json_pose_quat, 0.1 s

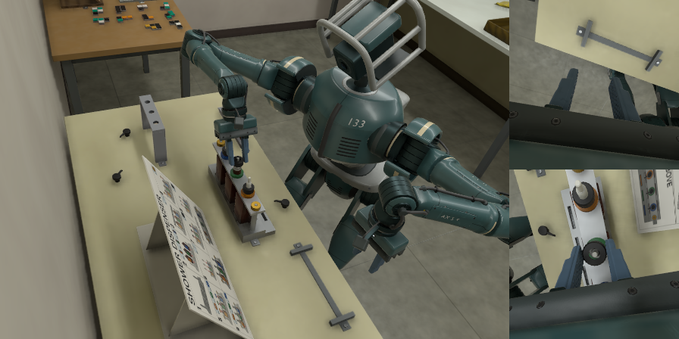R 340 -158 189, 16 34 -93, 91 -42 0, 31. L 400 291 231, 0 -1 -100, -30 -95 0, 44. Base. Camera 1009 407 995, -58 -43 -69, -67 74 9
{"right": {"position": [0.340, -0.158, 0.189], "rotation": [0.102, -0.828, -0.527, -0.164], "gripper": 0.031}, "left": {"position": [0.400, 0.291, 0.231], "rotation": [0.003, 0.989, -0.150, 0.001], "gripper": 0.044}, "base": [0.000, 0.000, 0.000]}

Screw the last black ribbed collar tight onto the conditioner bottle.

{"right": {"position": [0.340, -0.158, 0.183], "gripper": 0.000}}
